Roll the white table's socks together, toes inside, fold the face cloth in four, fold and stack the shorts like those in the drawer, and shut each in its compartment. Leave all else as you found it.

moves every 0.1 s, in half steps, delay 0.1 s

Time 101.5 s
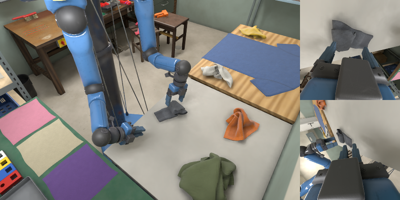C546 R486698388566555551457583465017e423670434 L528706440485598491415482450084e495669510

L511512513494500510500
L511512513494502510500
L509512512494502510500
L510512510495502509500
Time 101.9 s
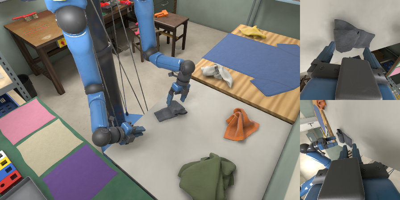C546 R486698388565556551457583465017e423670434 L531708443477596486417473451092e495669512

L506518506496500507500
L501524503496500507500
L499528502497500505500
L498526499497500505500
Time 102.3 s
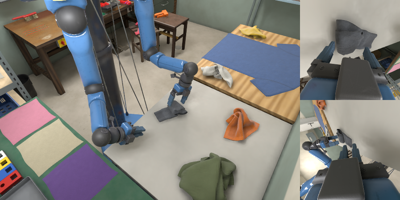C546 R486698388565555551457583465017e423670434 L532713445471594483418467453092e495669513

L498526499497500505500
L500524500498500503500
L500516500499500502500
hold
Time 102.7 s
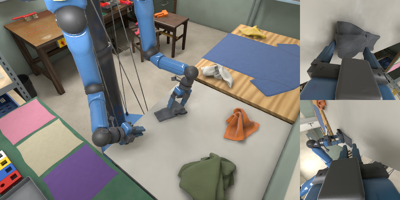C546 R486698388565555551457583465017e423670434 L531719444468593482420463453092e495669513

hold
hold
L500498500500500500460
L500498500500500500460
L500500500500500500460
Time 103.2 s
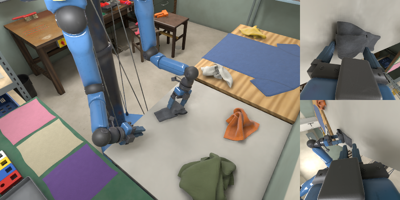C546 R486698388565555551457583465017e423670434 L532719444468593482420463453091e495669513

L500500500500500500460
L500500500500500500490
L500500500500500500490
L498500499500500500490
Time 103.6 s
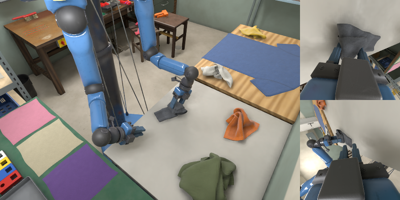C546 R486698388565555551457583465017e423670434 L532719444468593482420463453052e495669513

L498498499500500500490
L500498500500500500490
L500500500500500500490
L500500500500500500490
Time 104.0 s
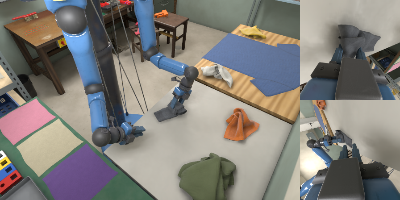C546 R486698388565555551457583465017e423670434 L531719444468593482420463453042e495669513

L499500502500500500490
L499500502500500500490
L500500500500500500490
L500500500500500500490
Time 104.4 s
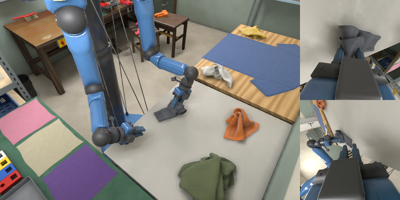C546 R486698388565555551457583465017e423670434 L531719444468593482420463453033e495669513

L500500500500500500490
L500498500500500500490
L500498500500500500496
L500500500
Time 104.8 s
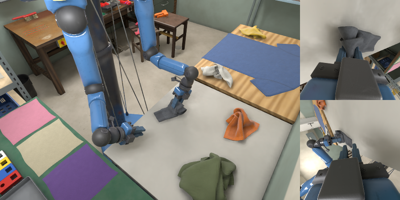C546 R486698388565555551457583465017e423670434 L531719444468593482420463453028e495669513

hold
hold
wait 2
L502504501
L503506502
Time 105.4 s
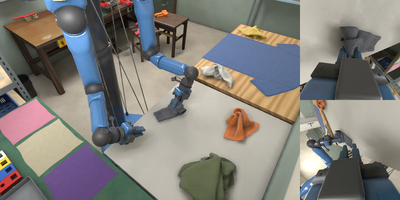C546 R486698388565555551457583465017e423670434 L531719444468593482420463453022e495669513

L503506502
L502506501
L502508501
L502508501
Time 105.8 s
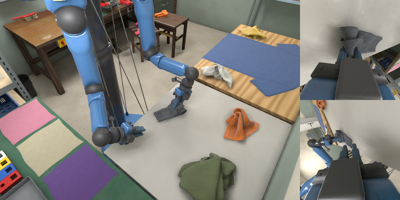C546 R486698388565555551457583465017e423670434 L532720445468593482420463453022e496669513

L503506502498500499500
L502506501
L500504500
hold
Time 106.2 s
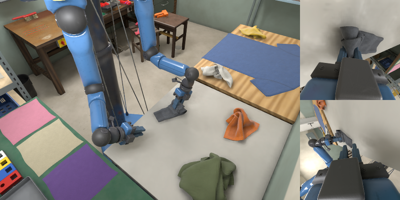C546 R486698388566555551457583465017e423670434 L533721445468593481420463454022e495669513

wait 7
L498496499506500494495
L498488499509500489500
L497484501509498484500
L495482501510498483500
